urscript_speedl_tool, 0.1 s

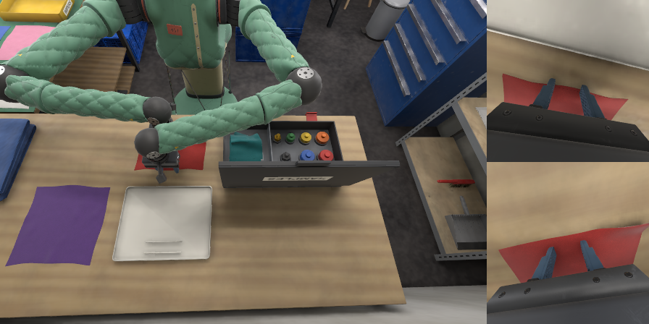R -247 811 447, 0 100 -2, 100 0 3, 48. L -244 803 335, 0 100 2, -100 0 -2, 48. Base. Camera 825, 4 91 42, 100 -4 0

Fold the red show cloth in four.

speedl(in_tool([0.007, -0.003, 0.004, 0.00, 0.00, 0.00]), a=5) # right
rq_move(144) # right
speedl(in_tool([0.000, 0.000, 0.000, 0.00, 0.00, 0.00]), a=5) # left
rq_move(144) # left
set_base([0.000, 0.000, 0.00])
